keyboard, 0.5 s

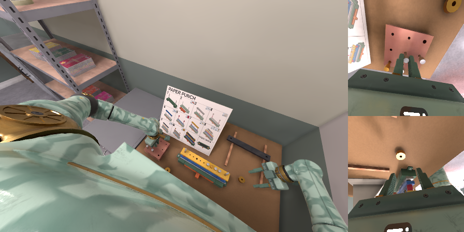R 417 678 118, -50 87 1, -4 0 -100, 55. L -116 707 326, 0 100 0, -53 0 -85, 13. Base. Camera 789, 0 79 62, 100 0 0

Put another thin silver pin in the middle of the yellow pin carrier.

L> d28 r85 s22 x6
